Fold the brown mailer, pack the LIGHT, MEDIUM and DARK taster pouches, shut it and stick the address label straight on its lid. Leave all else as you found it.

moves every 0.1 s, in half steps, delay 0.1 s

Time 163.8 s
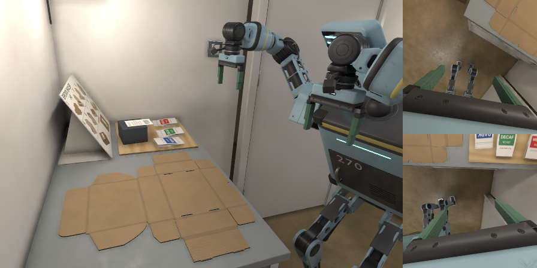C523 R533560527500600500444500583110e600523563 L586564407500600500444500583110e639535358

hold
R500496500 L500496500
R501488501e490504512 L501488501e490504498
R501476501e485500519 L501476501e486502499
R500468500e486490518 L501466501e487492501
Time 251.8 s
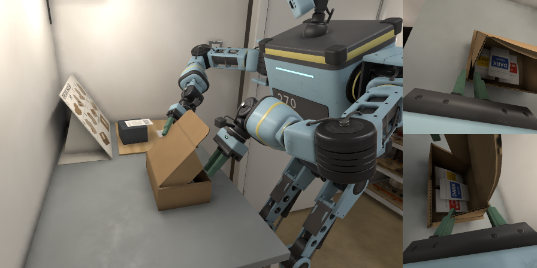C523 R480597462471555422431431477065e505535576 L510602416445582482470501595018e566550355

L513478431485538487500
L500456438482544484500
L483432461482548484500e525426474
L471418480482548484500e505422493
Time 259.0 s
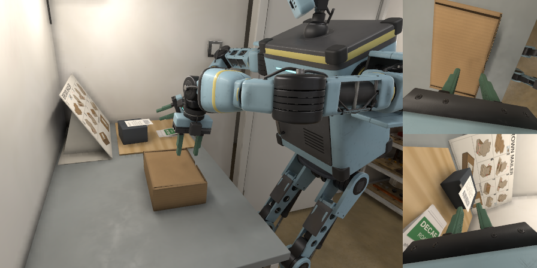C523 R456599536407534484466406494030e535538603 L490596437488599505595510529038e548532376

L418490496515500492469e479514554
L424490496512500492500
L445492499509500495500
L477500499
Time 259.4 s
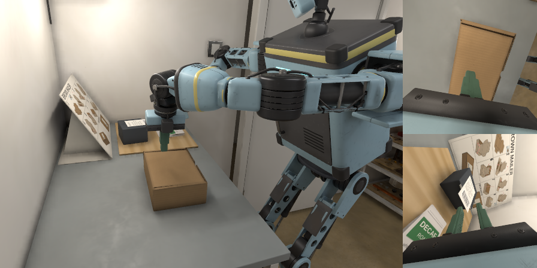C523 R456599536407534484466406494030e535537603 L473593436495599516596500529000e543535388

hold
hold
R499504499500500503500
R492528494498498510500
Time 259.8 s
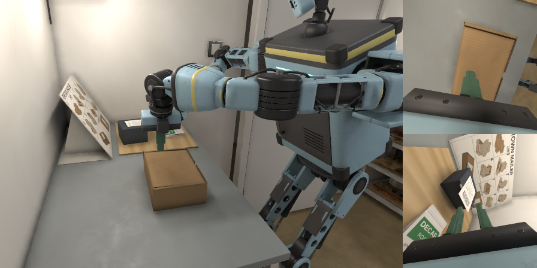C523 R456599536407534484467406494030e535537603 L472593436495598517596500529000e543535391

R485550489498498515500
R478538488498498513500
R472512490
R471498494
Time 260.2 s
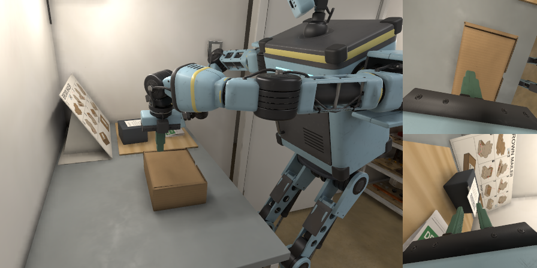C523 R453607534405526482474403495030e528541598 L472593436495598517596500529000e543535391

R472498496 L500500500
R482500498
hold
R500500500
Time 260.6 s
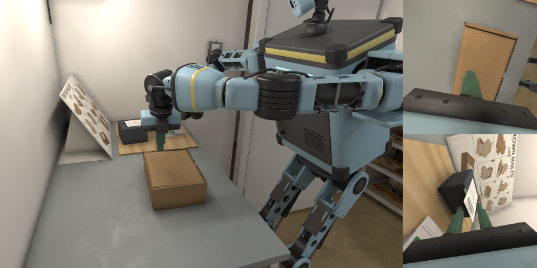C523 R448606533405526482474403495030e525542596 L471593436495598517596500529000e543535391

R500500500500500500470
hold
R500500500
hold
